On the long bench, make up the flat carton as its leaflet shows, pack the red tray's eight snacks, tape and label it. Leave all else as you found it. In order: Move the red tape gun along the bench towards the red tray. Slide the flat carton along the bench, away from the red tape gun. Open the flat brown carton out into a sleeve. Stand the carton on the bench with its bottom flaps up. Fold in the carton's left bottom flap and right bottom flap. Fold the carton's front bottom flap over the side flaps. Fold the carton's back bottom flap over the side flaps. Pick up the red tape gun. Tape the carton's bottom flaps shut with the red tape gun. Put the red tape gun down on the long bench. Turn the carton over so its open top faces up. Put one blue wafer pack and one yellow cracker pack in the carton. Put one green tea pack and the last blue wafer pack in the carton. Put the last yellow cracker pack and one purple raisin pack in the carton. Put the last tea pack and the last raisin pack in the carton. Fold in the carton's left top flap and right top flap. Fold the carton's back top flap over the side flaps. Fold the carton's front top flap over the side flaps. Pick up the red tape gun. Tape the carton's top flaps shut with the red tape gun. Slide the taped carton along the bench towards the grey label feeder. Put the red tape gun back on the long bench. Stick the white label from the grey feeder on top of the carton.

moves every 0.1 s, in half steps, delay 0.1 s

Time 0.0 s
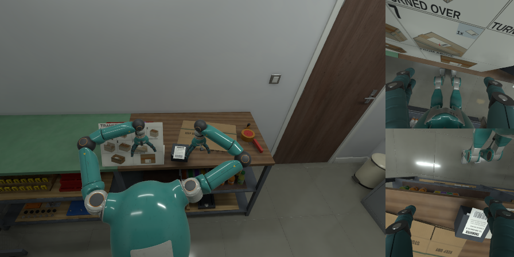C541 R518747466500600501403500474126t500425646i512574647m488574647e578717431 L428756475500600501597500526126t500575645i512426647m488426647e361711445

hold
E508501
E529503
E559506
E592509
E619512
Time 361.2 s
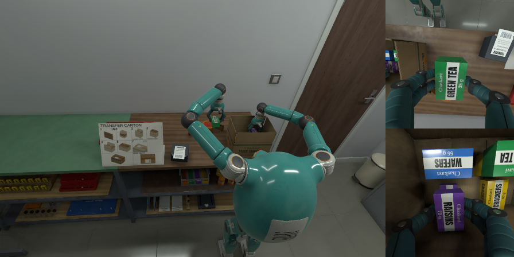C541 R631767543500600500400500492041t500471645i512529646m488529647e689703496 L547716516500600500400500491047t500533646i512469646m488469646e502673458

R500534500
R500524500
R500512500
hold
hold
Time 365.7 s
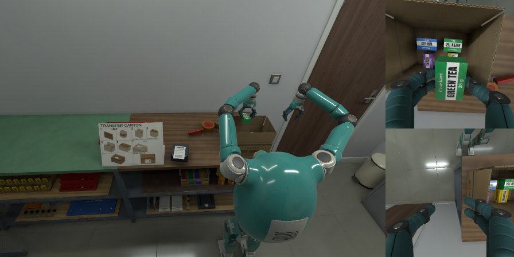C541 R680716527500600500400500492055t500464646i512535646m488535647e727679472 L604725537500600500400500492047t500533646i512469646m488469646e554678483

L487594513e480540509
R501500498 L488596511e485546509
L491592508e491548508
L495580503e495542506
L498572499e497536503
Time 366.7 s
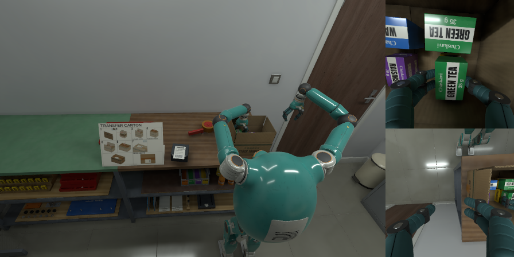C541 R680716527500600500400500492055t500464646i512535646m488535647e727679472 L601766540500600501400500492047t500533646i512469646m488469646e549698486

hold
L500500500
hold
Rt500504500i500496500m500496500 Lt500491498i500506499m500506499
Rt500507500i500494500m500493500 Lt500497500i500502500m500502500
Rt500504500i500497500m500497500 L500500500t500501500i500499500m500499500
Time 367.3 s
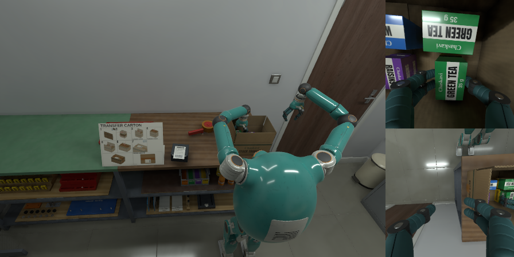C541 R680716527500600500400500492051t500465646i512534646m488534647e727679472 L601768540500600501400500492047t500533646i512469646m488469646e549699486

Rt500503500i500498500m500497500 Lt500502500i500498500m500498500
Rt500505500i500495500m500495500 Lt500503500i500497500m500497500
Lt500504500i500496500m500496500
Rt500504500i500495500m500495500 Lt500505500i500496500m500495500
Rt500504499i500498500m500497499 Lt500503500i500496500
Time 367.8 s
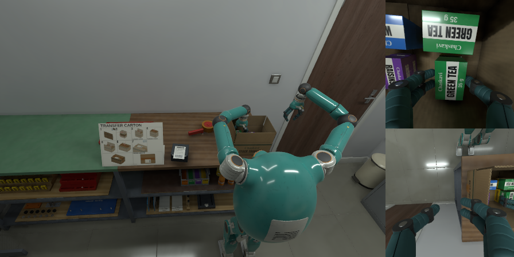C541 R680716527500600500400500492037t500473646i512527646m488527647e727679472 L601768540500600501400500492055t500537646i512465646m488465646e549699486

Rt500508498i500495499m500494499
Rt500499500i500499500m500499500
R496500502t500497501m500501501 L500496500
R478500505t500496501 L500476500
R457500508 L500450500
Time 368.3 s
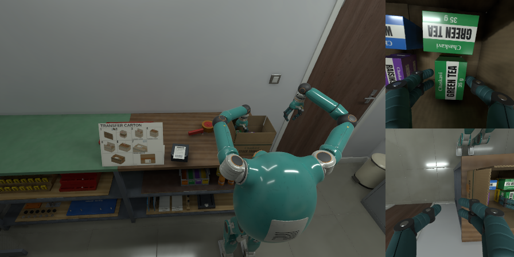C541 R679716527500600500400500492033t500474645i512524646m488524647e727679473 L601767540500600501400500492060t500539646i512462646m488462646e549699486

R440502510 L500430500
R430504512 L501416498
R429502514e449492533 L505402497e508446494
R432502514 L508394494e513440490
R440502510 L509390489e516442490
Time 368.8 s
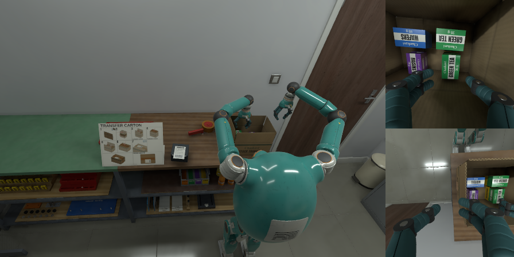C541 R662717530500600500400500492034t500474646i512525646m488525647e717678481 L601744539500600501400500492060t500539646i512462646m488462646e549689485

R447502508 L507392488e517446488
R457502508 L496402483497500500500e505450488
R465500508 L479414478
R479502503 L455450473
L438478472
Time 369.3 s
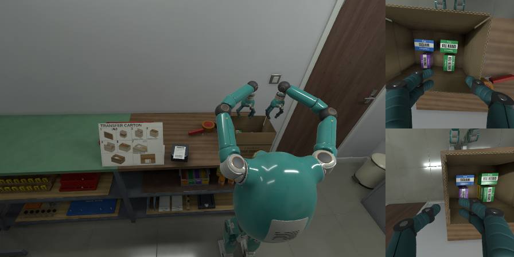C541 R650717533500600500400500492034t500474645i512525646m488525647e706678487 L599718534500600500400500492060t500539646i512462646m488462646e550674482

L435498472
L444500477
L454500480
L463502485e463494485
L479502493
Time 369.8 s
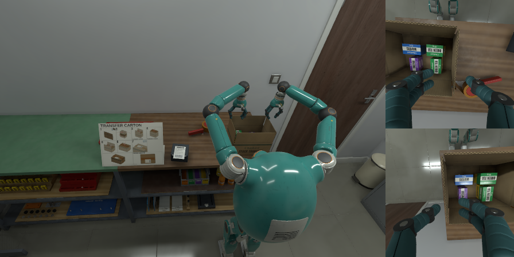C541 R649717533500600501400500492034t500474646i512525646m488525647e705678487 L584717528500600500400500492060t500539646i512462646m488462646e532673477

L494500498
hold
hold
R502514501t500504500i500497500m500496500 L500516500t500496499i500504500m500504500
R504532501t500503499i500498500m500497499 L500532500500502500500t500488499i500512500m500512500
R507546501497502500500t500503500i500498500 L499546502t500488500
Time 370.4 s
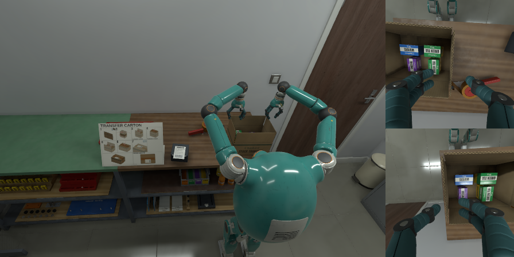C541 R649718533500600501400500492033t500475645i512524646m488524647e706678487 L582718527500600500400500492059t500539646i512462646m488462646e529673476

R507550501t500503499i500498500m500497499 L499550502t500488500i500512500m500512500
R503550500t500506498i500496499m500495499 L498550499t500499500i500501500m500501500
R501548498t500501500i500499500m500499500 L498548499t500495499i500504500m500504500
R502542501t500504499i500497499m500497499 L500542500t500499500i500501500m500501500
R500536500t500497502i500501501m500502501e503510500 L503536500t500495499i500504499m500503499
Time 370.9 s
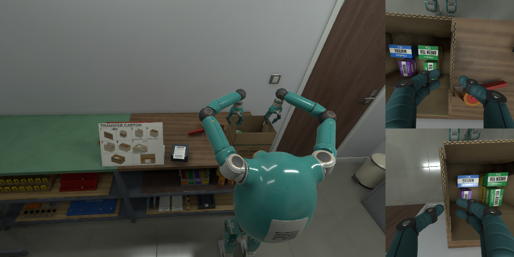C541 R651732533500600499400500493022t500480644i512520646m488519646e709685487 L582732527500600500400500493035t500526645i512474646m488474646e527679477

R493526499 L507526501t500498500i500503500m500502500
R483518499t500497501 L514518501i500502500
R471512497 L527512502t500495499i500504499m500504499
R463506498 L540506502t500500501i500500501m500500501
R453512497 L550512502t500496500i500502500m500502500e540500515
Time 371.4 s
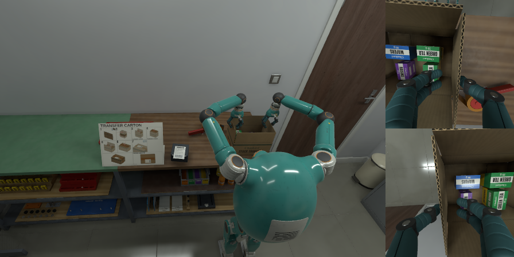C541 R647738532500600499400500493027t500477646i512521647m488520647e707687488 L585738527500600500400500493027t500522645i512478646m488478646e529683479

R446524497 L554524503t500492498i500505499m500504499e544506516
R449538496t500504499 L551538504t500489496i500506498m500506498e540518517
R456548497t500505499 L544548503t500499500i500499501m500499501e533524517
R467554499t500505499 L536552501
R480552499t500504500 L524552499t500503501i500496501
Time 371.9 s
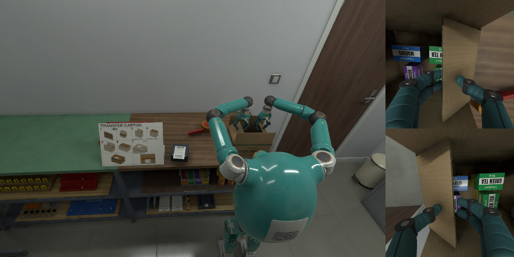C541 R635745532501600499400501493027t500476645i512521647m488520647e698691493 L598746528499600500400499493021t500520644i512483645m488482645e539686483

R490548500 L511550499t500501501
R497544500t500505500 L503546500m500502499
R500530500 L499530502t500499501
R502522501 L497522500
Rt500499500 L498514499t500499500
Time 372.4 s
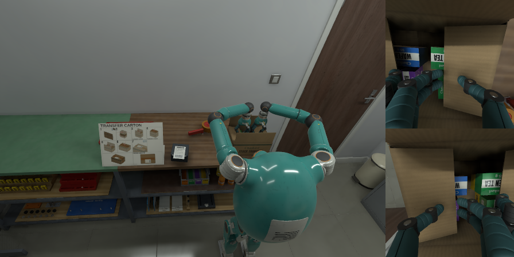C541 R632756531500600500400500493024t500481645i512522647m488521647e696697494 L601756528499600500400499493027t500523646i512479646m488479647e541692484

Lt500499500
hold
Rt500497501
hold
Rt500496501 Lt500501500
R503502500t500492501i500503500m500503500 L499500502t500505500i500496500m500496500
R504494501t500482501i500511500m500512500 L496480502t500506500
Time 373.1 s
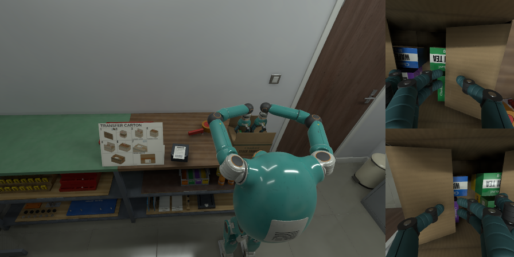C541 R632757532500600500400500492024t500481645i512522647m488521647e696697494 L601757528500600500400500493025t500521645i512479646m488479646e541692484

R504484501t500471500i500519500m500520500 L494454501t500507501
R506476499t500462498i500524500m500525500e503480497 L490430500t500507501e495458491
R506474499t500456494i500527500m500527500 L488414498498500499500
R507468501t500455490i500527499m500526499 L481402495494492492500t500501500
R506464502t500460487i500523500m500523500 L469406490486484486500t500498500
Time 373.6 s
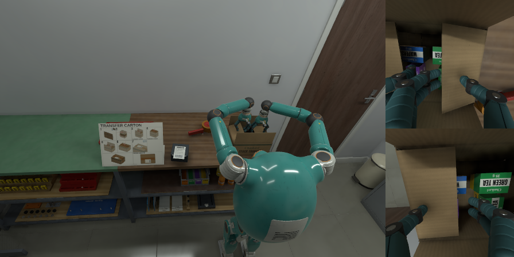C541 R632752532500600500400500493090t500441644i512547648m488548648e697694493 L599743528500600500400500493036t500528646i512475646m488475646e540684483

R503456503t500492501m500514500 L461432484479474478500
R504452501t500510507i500510499m500510499 L458462479476468472500
R506448499t500516509 L457484477473466470500e433514478
R506442499t500510505 L457492477471464469500
R501444496 L458496476473464470500
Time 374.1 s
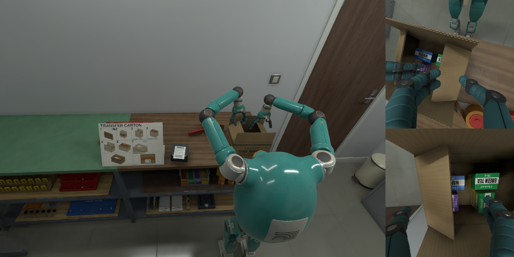C541 R634740532500600500400500493126t500420643i512573647m488573647e697688492 L589727523524596484407518467034t500527646i512475646m488475646e525682478

R496446492 L458498476473464470500
R493452486 L459500474473466470500
R488460480e492472494 L461502475473466470500
R479472475503500500500 L466506475471464469500
R474480471506500499500 L470508473471464469500
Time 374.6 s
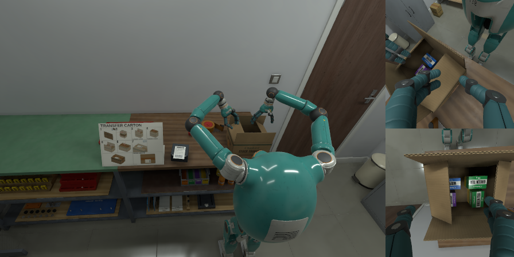C541 R633726529500600500400500493126t500425645i512574647m488574646e696681491 L579726516557578476432529433034t500526646i512475646m488475646e506691467

R473490473507500501500 L473514473473466470500
R473492476512500502500 L476514475473466470500
R475496477513500500500 L480518473473466470500
R477496478513500500500 L484522472474464468500e452550435
R478498479512500502500 L486524473474464468500e456560430
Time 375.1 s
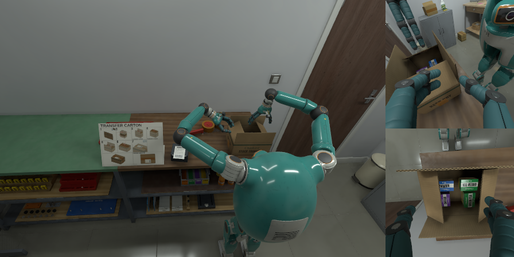C541 R626722522500600509400500493126t500425645i512574647m488574646e695678490 L572728509584552483467523408034t500526646i512475646m488475646e490700452

R480500483512500502500 L486524473473466470500e462558430
R483500486510500500500 L487522471473466470500e467554426
R486502489507500501500 L489522473474468471500e474548427
R491498492 L493512484486480483500e487528453
R497500497503500500500
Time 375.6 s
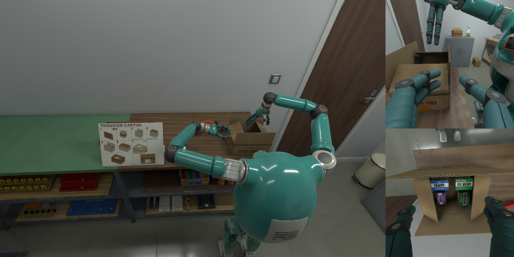C541 R620722518499598519400500493126t500425645i512574647m488574646e693676490 L569734501597523504504502400034t500526646i512475646m488475646e480715432

L502504501498500499500
hold
hold
hold
hold
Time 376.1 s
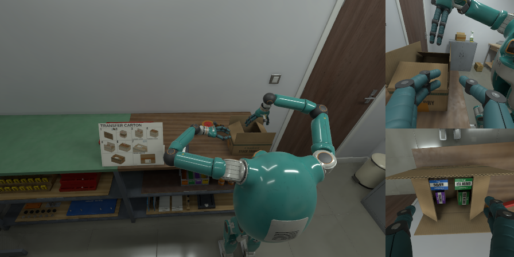C541 R620722517499598521400500493126t500425645i512574647m488574646e693676490 L569734501598521506507500400034t500526646i512475646m488475646e480716430

L501500498
hold
hold
R498508519497502500500 L511502499
R494520542493502499500 L524504502e505518509
R490532559490500500500 L533506504e509530515
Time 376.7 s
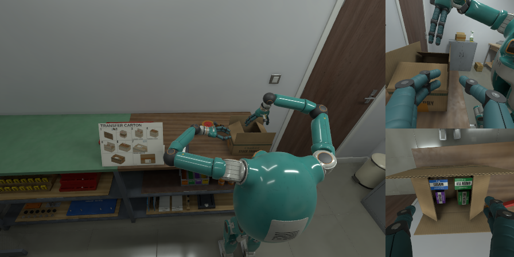C541 R620723519499598520400500493126t500425645i512574647m488574646e693676490 L570734501598521506506500400034t500526646i512475646m488475646e480716430

R488540568490500500500 L537506505e512532517
R489554564492502501500 L540504502e514532517
R492570553494502501500 L538504501e516534516
R496580533 L536508501e516534516
R497576513500500500500 L532506503e514530514
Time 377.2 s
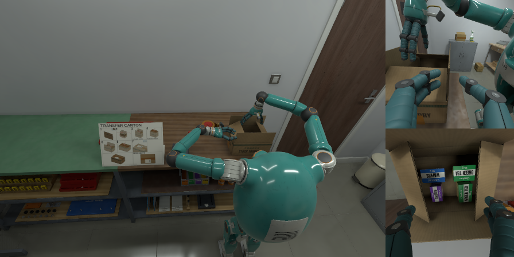C541 R617736535499599511400500495126t500425645i512574647m488574646e684685495 L580736501598521506506500400034t500526646i512475646m488475646e483725434

R500564503500500500500 L526502500e514524511
R500556500 L521502499500502500500e512518510
R498546499 L517502501
R500536500 L513504503500500500500
R501522498
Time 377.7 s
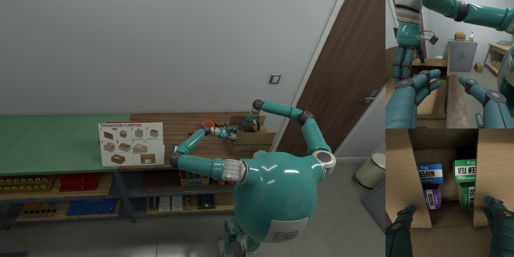C541 R617752537500599510400500494126t500425645i512574646m488574646e683694496 L587737502598521505505500400034t500526646i512475646m488475646e487731438

Rt500499500
L500500500
hold
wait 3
L500500503
hold
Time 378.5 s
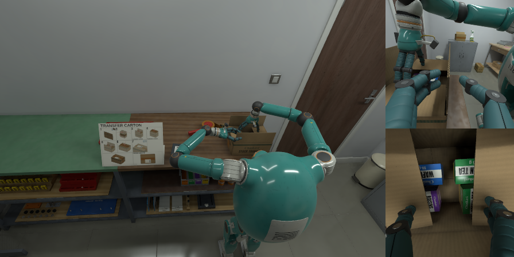C541 R617755537499599510400500494126t500425646i512574646m488574646e683695496 L588737502598521506506500400034t500526646i512475646m488475646e487731438

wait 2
Lt500494500i500505500m500505500
Rt500499499
Lt500494500i500505500
Lt500494500i500505500m500505500
Ri500500501 Lt500494500i500505500m500505500
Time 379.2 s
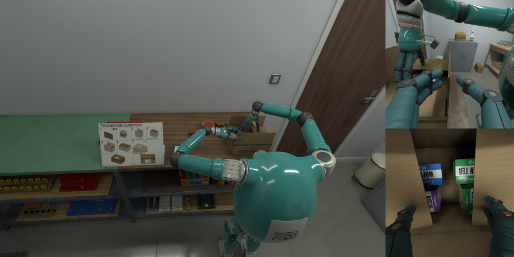C541 R617755537499599510400500494126t500425645i512574646m488574646e683695496 L588737502598521506506500400024t500521646i512479646m488479646e487731438

Rt500499500 Lt500494500i500505500m500505500
Lt500494500i500505500m500505500
Lt500494500i500505500m500505500
L500500500t500494500i500505500m500505500
Ri500501499 Lt500494500i500505500m500505500
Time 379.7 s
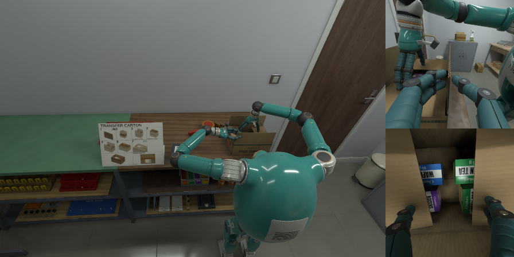C541 R617755537499599510400500494126t500425645i512574647m488574646e683695496 L588737502598521506506500400008t500512646i512487647m488487647e487731438

Lt500495500i500505500m500505500
Lt500499500i500502500m500505500
Lt500492496i500506498m500505498
Lt500484491i500511494m500511494
Lt500478487i500516492m500515492
hold
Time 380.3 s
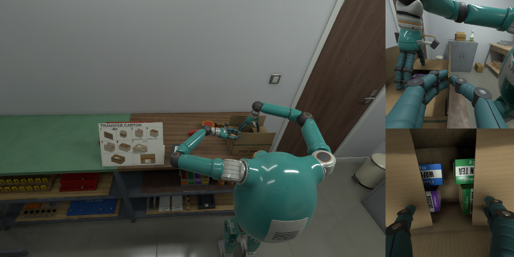C541 R617755537500599510400500494126t500425645i512574647m488574646e683695496 L588737502598521506506500400000t500507646i512491647m488491647e487731438

L498500506493500499500m500515493
L497500516477500499500t500480489
L498502524467500499500
L497504526466500498500
L497506526464500496500e517512524
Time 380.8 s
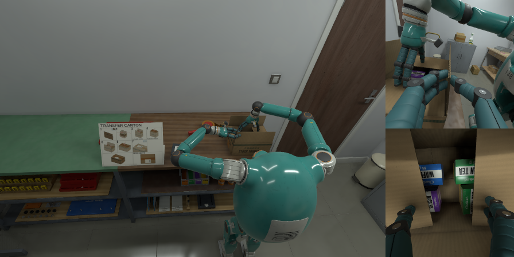C541 R617755537500599511400500494126t500425645i512574647m488574646e683695496 L588737505598521502506486401000t500506645i512491646m488491646e489731441

L498508527463498498500e519516524
Ri500499500 L500512526464496499500e516512521
Rt500501500 L500514526466494500500e516510516
L500516526466492503500e513508513
L499518523466490506500
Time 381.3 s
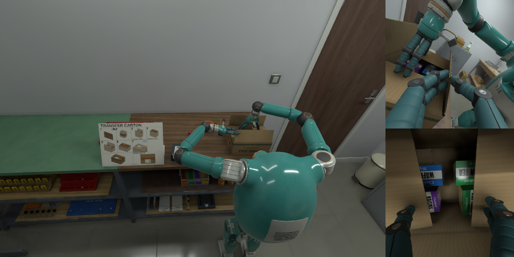C541 R617755537500599511400500494126t500424645i512575646m488574646e684695496 L587739511598519498507454411000t500506645i512492646m488491646e493733447

Rt500501501 L499520523464490506500
Ri500498501 L499522520465490508500
L499522517465490508500
Rt500502501 L499524517465492508500
R502492501 L499526517467494509500
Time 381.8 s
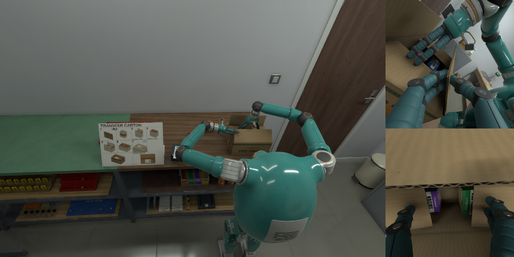C541 R617755537500599510400500494126t500424645i512575646m488574646e683695496 L587742516597523499516429431000t500506645i512492646m488491646e494731451

R500472503i500497501 L500526513467494509500
R502444507 L498528512465492510500
R506422508e498456493 L500528510465494510500
R506430505t500499499i500501500e498458493 L499524507472496508500
R502466501 L499516502
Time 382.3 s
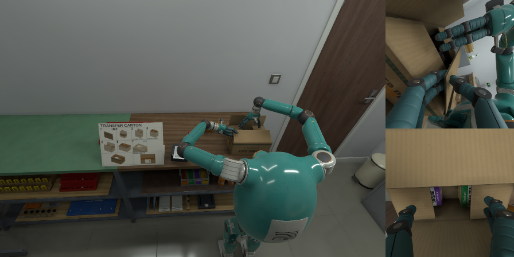C541 R618744538500599510400500494126t500426646i512573647m488574646e683690496 L587748520595529497525413458000t500506645i512492646m488491646e497728455

hold
hold
hold
hold
R509480505502510507500t500505500i500495500m500495500
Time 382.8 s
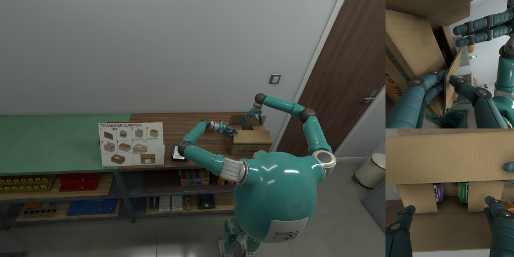C541 R618740538500599510400500494126t500425645i512574647m488574646e683687495 L587748520595531496527411462000t500506645i512492646m488491647e497727456

R518460510504520514500t500513500i500488500m500488500 Lm500516492
R525452510503526518500t500512500i500488500m500488500
R528454510502528520500t500510500i500489500m500489500
R531462513499528520500t500507500i500489500m500489500
R531468515495528522500t500505500i500489500m500489500
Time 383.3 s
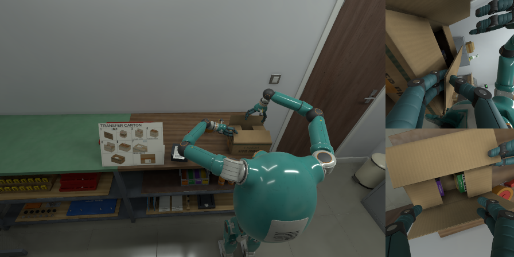C541 R623729540487598514402485515103t500439646i512559647m488559647e692684493 L587748520595531496527411462000t500506645i512492646m488491647e497727456

R531478515491526521500t500505500i500489500m500489500
R534484515488526521500t500506500i500489500m500489500
R534488515486526520500t500508500i500489500m500488500
R536492516485526521500t500509500i500489500m500488500
R534496515483524520500t500509500i500488500m500488500
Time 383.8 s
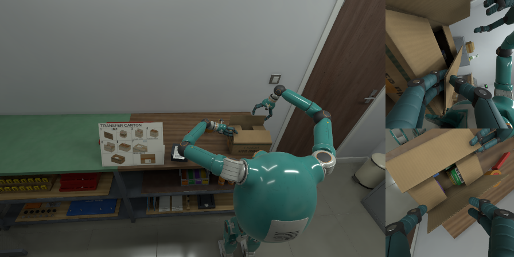C541 R632723544471595510414469541076t500449646i512542647m488541647e703686490 L587748520595531496527411462000t500506645i512492646m488491647e497727456

R536498516483524520500t500509500i500488500m500488500e529508490
R536498516483522520500t500508500i500489500m500494500
R536500516483524520500t500510500i500494500m500494500
R534500515482524522500t500512500i500496500
R534500515482522522500t500512500
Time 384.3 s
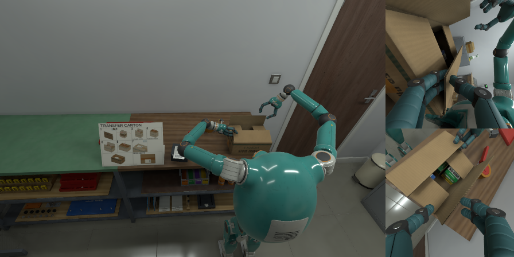C541 R642723547454589504434463565048t500463646i512528647m488528647e711689487 L587748520595531496527411462000t500506645i512492646m488491647e497727456

R534500515482522519500t500505499i500495499m500494499
R531502515482524519500t500503500i500499500m500499500
R531504515480524518500t500502500
R530506514480522518500
R525508513478522518500i500501500
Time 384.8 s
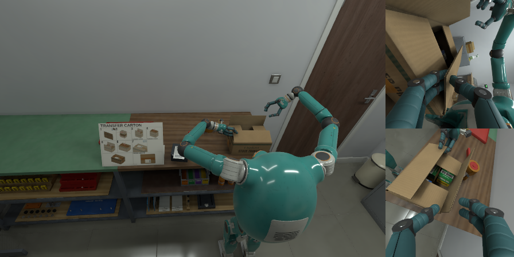C541 R650723551439579501457466584036t500472646i512525647m488525647e717694485 L587748520595531496527411462000t500506645i512492646m488491647e497727456

R524512515476522517500
R520512514476520514500
R517516511474520512500
R512520510474520512500
R505524509473518511500
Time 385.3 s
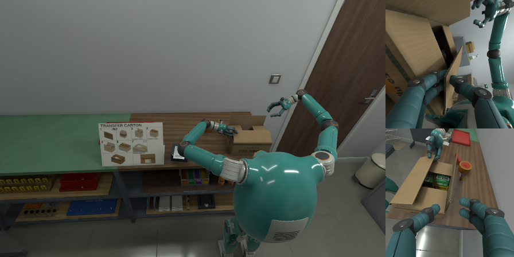C541 R656726554428569498480482596036t500473646i512526647m488526647e718699484 L587748520595531496527411462000t500506645i512492646m488491647e497727456

R491532508473516511500
R476538507474516510500e488520508
R468536505482512506500e491516505
R462526502492506504500 Lt500481489m500517491
R467520499
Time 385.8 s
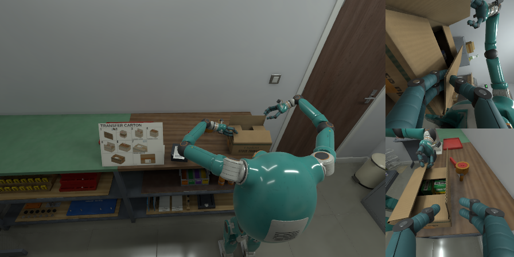C541 R651734555421562494494502600036t500473646i512526647m488526647e715705486 L587748520595531496527411462000t500506645i512492646m488491647e497727456

R477514499
R487508500
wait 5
R500502503
hold
hold
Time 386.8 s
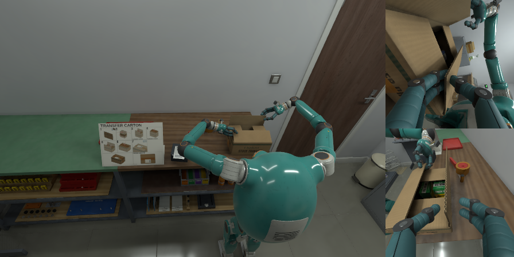C541 R647737555421561494495502600036t500473646i512526647m488526647e714707487 L587748520595531496527411462000t500507645i512492646m488492646e497727456

hold
Rt500505500i500494500m500495500
hold
Rt500505500i500494500m500495500
Rt500505500i500494500m500494500
Rt500505500i500494500m500495500
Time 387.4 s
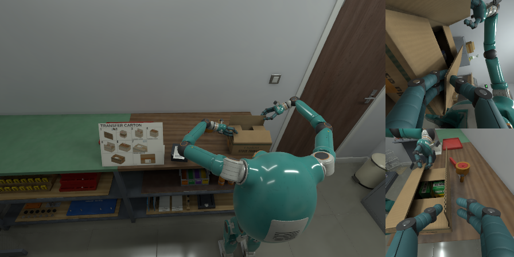C541 R647737555421561494495502600025t500478646i512520647m488521647e714707487 L587748520595531496527411462000t500507645i512492646m488492646e497727456

Rt500505500i500494500m500494500
Rt500505500i500494500m500494500
Rt500505500i500494500m500494500
Rt500503500i500494500m500494500
Rt500499500i500494500m500494500
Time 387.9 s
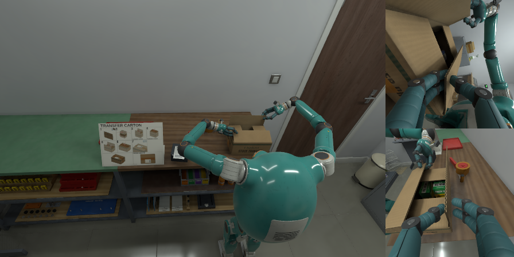C541 R647737555421561494495502600009t500485646i512511647m488512647e714707487 L587748520595531496527411462000t500507645i512492646m488492646e497727456

Ri500494500m500494500
Rt500502499i500499499m500499499
Rt500508498i500496498m500496498
Rt500515494i500491495m500491495
R500502497507500501500t500521490i500486493m500486493
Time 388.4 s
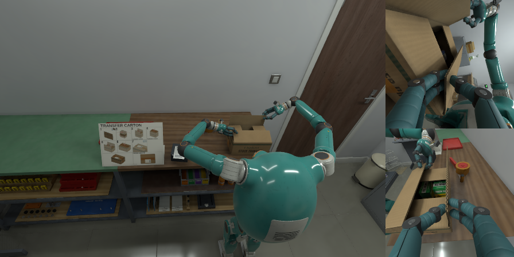C541 R647737555421561494495502600001t500488645i512505646m488506646e714707487 L587748520595531496527411462000t500507645i512492646m488492646e497727456

R500502487522500502500t500520490i500485493
R502502478530500501500m500487494
R503504474533500501500t500518491i500484492
R503506474536500501500
R503508474536500501500e551502457
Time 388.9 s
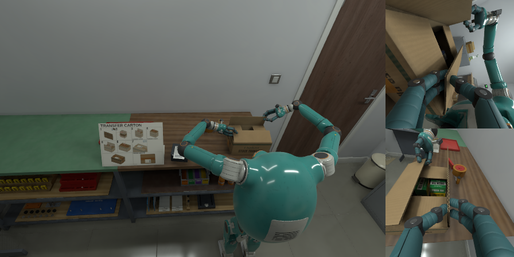C541 R647737551420560509495479598000t500490644i512505646m488505645e724708480 L587748520595531496527411462000t500507645i512492646m488492646e497727456

R502510476533500501500e543502460
R502514476530496501500e535506464
R502516476530494499500
R501518477528492497500i500481490
R501522477527492496500 Lt500481490m500517490
